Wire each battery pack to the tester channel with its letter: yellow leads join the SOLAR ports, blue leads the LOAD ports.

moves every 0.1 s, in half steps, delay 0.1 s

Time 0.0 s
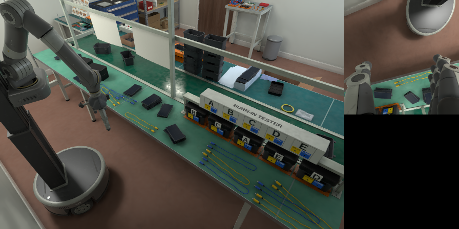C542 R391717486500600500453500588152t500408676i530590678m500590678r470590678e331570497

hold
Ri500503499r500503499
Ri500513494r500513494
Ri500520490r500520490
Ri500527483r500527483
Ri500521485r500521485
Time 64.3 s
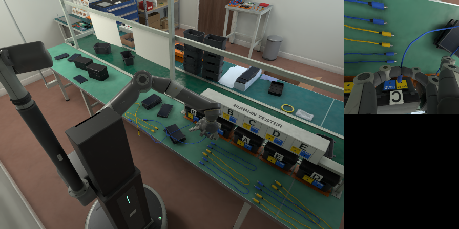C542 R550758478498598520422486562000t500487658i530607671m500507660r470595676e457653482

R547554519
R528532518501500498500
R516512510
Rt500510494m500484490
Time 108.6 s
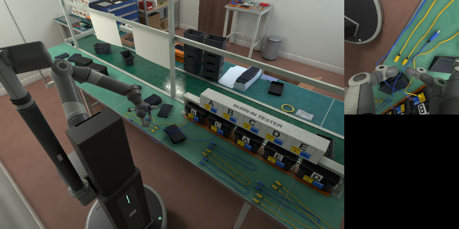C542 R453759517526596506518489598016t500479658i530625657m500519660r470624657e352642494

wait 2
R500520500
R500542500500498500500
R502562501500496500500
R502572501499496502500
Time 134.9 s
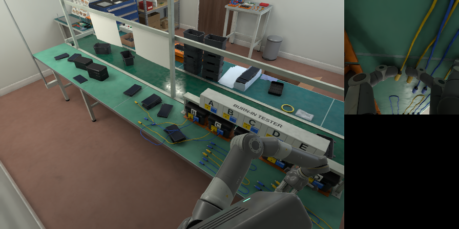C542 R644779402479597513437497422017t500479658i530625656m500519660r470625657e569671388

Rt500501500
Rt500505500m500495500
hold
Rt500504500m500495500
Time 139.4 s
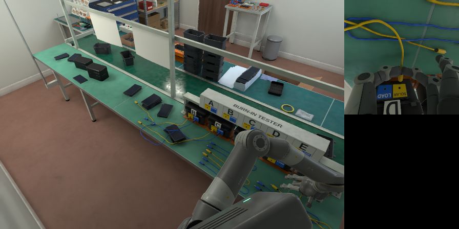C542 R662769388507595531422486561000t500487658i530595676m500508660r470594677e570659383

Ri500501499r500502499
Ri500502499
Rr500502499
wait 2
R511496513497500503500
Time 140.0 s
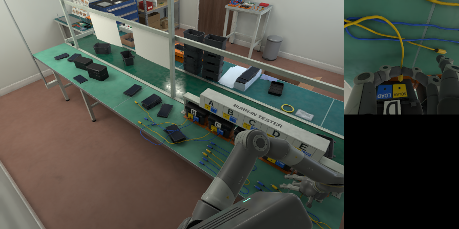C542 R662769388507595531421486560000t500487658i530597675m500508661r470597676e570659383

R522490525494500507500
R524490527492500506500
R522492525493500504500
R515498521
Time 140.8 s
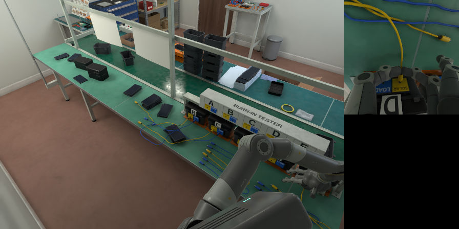C542 R668768396503597526422486561000t500487658i530597675m500508661r470597675e574665382

R505498505t500504498i500502499r500502499
R502496509i500505498r500504498
R501496511i500507496r500507496
R505496512i500507496r500507496
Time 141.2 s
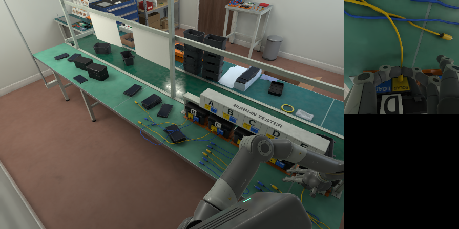C542 R669768397503597525422486561000t500487658i530599675m500508661r470599675e575666382

R509496515t500504497i500505497m500493496r500506497
R510498517t500505497m500492496r500503498
R511496522i500501500m500491495
R509496519t500507496i500499501r500498501
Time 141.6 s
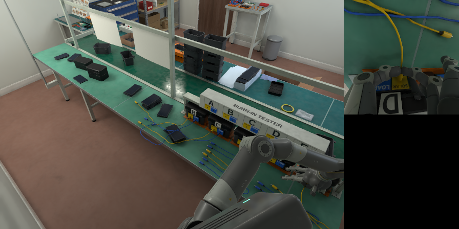C542 R670768398503597525422486561000t500486659i530605671m500509661r470606671e575666381

R508496517i500497502m500490494r500497502
Ri500496502m500489493r500496502
Rt500508495i500496502m500488493r500495502
Ri500496502r500495503
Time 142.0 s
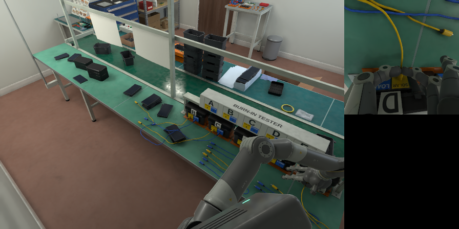C542 R670768399502597525422486561000t500486659i530603673m500509661r470602672e576667381

Ri500495502m500487493r500496503
Ri500495502m500487492r500496502
hold
Ri500497501r500497501
R502498509
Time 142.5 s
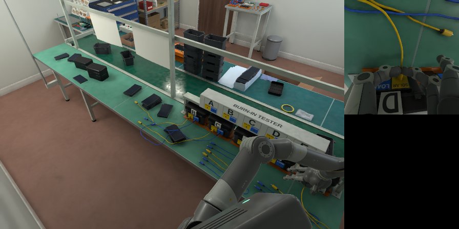C542 R670768399502597525422486561000t500486659i530597675m500509661r470596676e576667381

R496500499i500499501
R497500497t500505496i500507497m500493495r500507497
Rt500498498i500516491m500503498r500520489
Rt500494499i500522487m500509499r500522486
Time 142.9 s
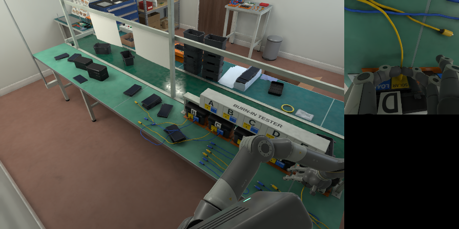C542 R670768399503597526422486561000t500486659i530597675m500508661r470597675e575666381

Rt500493499i500517489m500511500r500520486
Ri500514489m500508501r500513490
Rt500497500i500506495
Ri500507494
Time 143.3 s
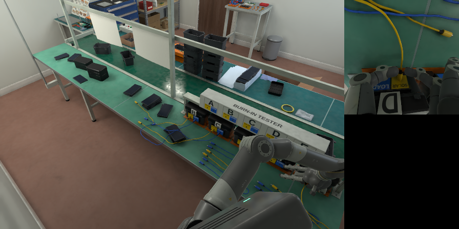C542 R670768399503597526422486561015t500480657i530618663m500518660r470622659e575666381

Ri500505496
Ri500503497
hold
hold
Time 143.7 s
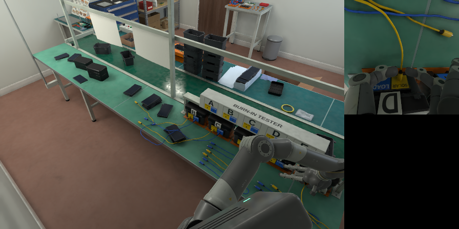C542 R670768399503597526422486561017t500479657i530624658m500519660r470624657e575666381

R487494486
R473488470
R459470458500496500500
R450456454500490500500
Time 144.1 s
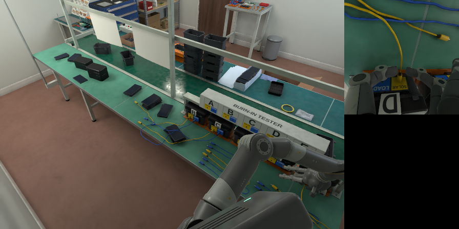C542 R667766396503597526422486561017t500479658i530625657m500519660r470624657e573663382

R439454473498468499500
R432458499499446498500e458462510
R436468516499436498500
R440480523499434498500
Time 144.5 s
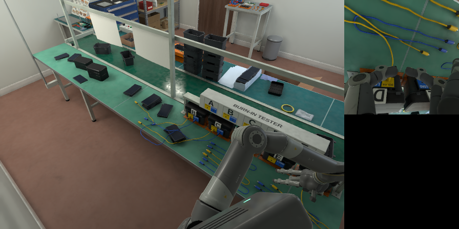C542 R654757390499597526410488541017t500479658i530625657m500519660r470624657e564652383

R442490524499434496500
R442496524499436496500
R442500524501436498500
R441506521501434498500
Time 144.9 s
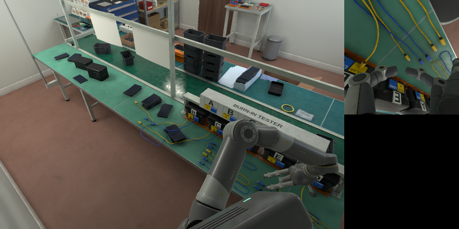C542 R641754395490597522401492492017t500479658i530625657m500519660r470624657e556649386

R440510523503434497500
R442514524503438497500
R451516520502444499500
R460516516502454499500
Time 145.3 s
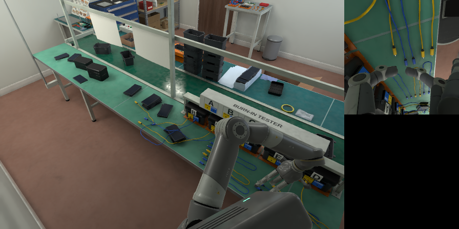C542 R627756400483597517417495444017t500479658i530625657m500519660r470624657e549648389

R472512511502470501500
R484508506500484500500
R493504502500494500500
hold
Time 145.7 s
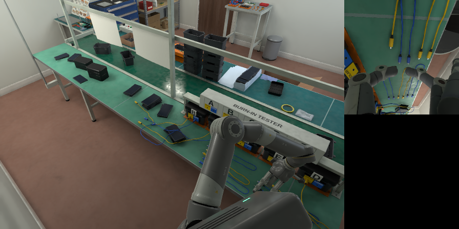C542 R621759402480597513434496425017t500479658i530625657m500519660r470624657e546648391

hold
R501498498500500500500
R500500500
R500500500
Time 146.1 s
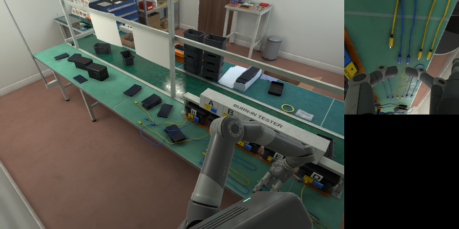C542 R620759402480597513434496425017t500479658i530625657m500519660r470624657e546648391

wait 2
R500520500500490500500
R500542500500480500500e510536515
R501564502500478500500
R501570502500478500500
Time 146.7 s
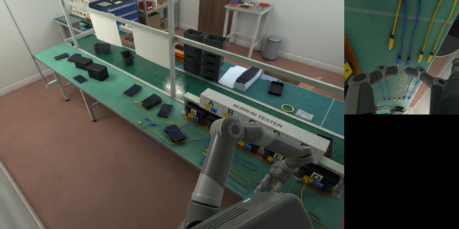C542 R620764402478597511440496420017t500479658i530625657m500519660r470624657e547652392

R500560500500486500500
R500542500
R500526500
R500516500
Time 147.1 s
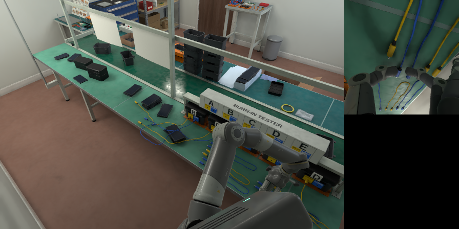C542 R620777403477597509449496414017t500479658i530625657m500519660r470624657e550661395

R500508500
hold
hold
Rm500499500
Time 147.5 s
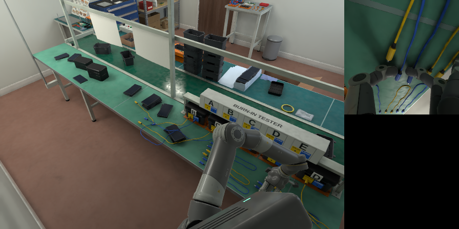C542 R621779403477597509449496414017t500479657i530625657m500519660r470624657e551662395

Rt500504500m500496500
Rt500505500m500495500
Rm500495500
Rt500504500m500495500
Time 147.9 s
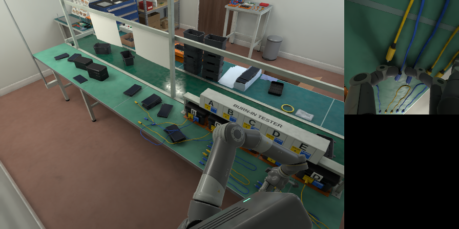C542 R621779403477597509449496414011t500481657i530625657m500516660r470624657e551662395

Rm500495500
Rt500503500m500495500
Rt500504500m500495500
Rt500504500m500495500
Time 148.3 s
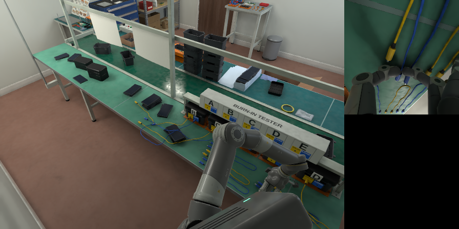C542 R621779403477597509449496414003t500485658i530625657m500511660r470624657e551662395

Rt500499500m500495500
R498492499t500502498i500499501m500495497r500499500
R500484500t500504497i500493506m500492495r500496503
R500474500t500505498m500494496r500494505
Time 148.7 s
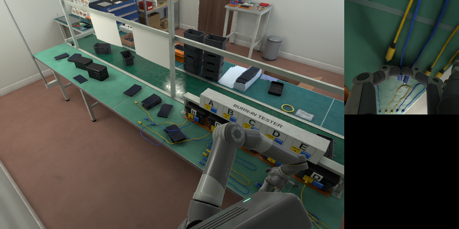C542 R620778402477597509449496414000t500485658i530624657m500508661r470624658e551662395

R500466500t500505498i500492506m500493496r500492506
R500454500t500504498i500492506m500495497r500492506
R500444500i500492506r500492506
R500456500i500492505r500492505
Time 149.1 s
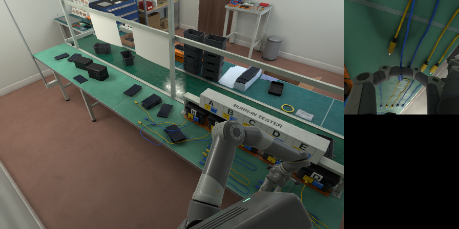C542 R620771403477597509449496414000t500486658i530615664m500508660r470615664e549657394

R500476500i500492505r500492505
R500490500i500492505r500492505
Ri500492505r500492505
Rr500492504
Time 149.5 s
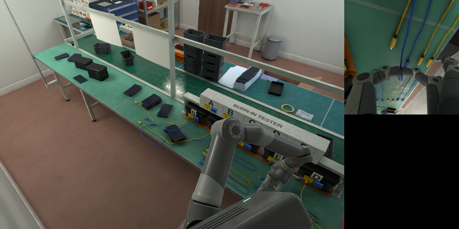C542 R620764403477597509449496414000t500486658i530605671m500508660r470606670e548653392

hold
hold
R502478499
R507456496500506500500
